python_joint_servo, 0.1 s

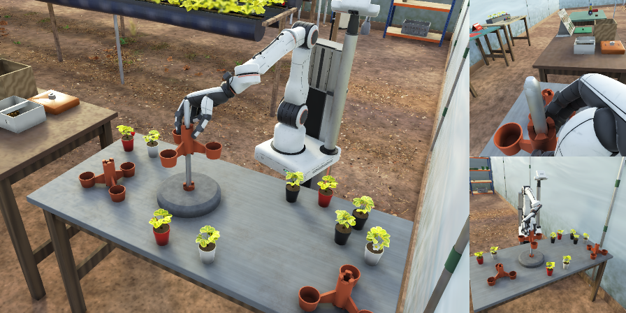R joints -9 -8 113 -63 51 110, 663 -9 293, 62 19 -76, 30 -95 0, 35, tips 22 38 176, 34 94 178, 9 94 177, -15 61 79, -31 60 72. Torso joints 335. Base. Camera 1424 971 967, -61 -59 -53, -72 70 4
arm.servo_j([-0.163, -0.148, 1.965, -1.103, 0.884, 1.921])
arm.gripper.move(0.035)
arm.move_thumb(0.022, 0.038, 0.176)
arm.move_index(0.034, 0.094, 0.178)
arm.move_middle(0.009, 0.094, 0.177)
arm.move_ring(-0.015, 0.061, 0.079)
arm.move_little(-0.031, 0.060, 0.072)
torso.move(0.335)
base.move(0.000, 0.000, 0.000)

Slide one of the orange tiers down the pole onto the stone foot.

arm.servo_j([-0.164, -0.119, 2.050, -1.179, 0.807, 2.078])
arm.gripper.move(0.020)
arm.move_thumb(0.024, 0.056, 0.171)
arm.move_index(0.033, 0.085, 0.176)
arm.move_middle(0.008, 0.086, 0.175)
arm.move_ring(-0.015, 0.062, 0.079)
arm.move_little(-0.031, 0.059, 0.072)
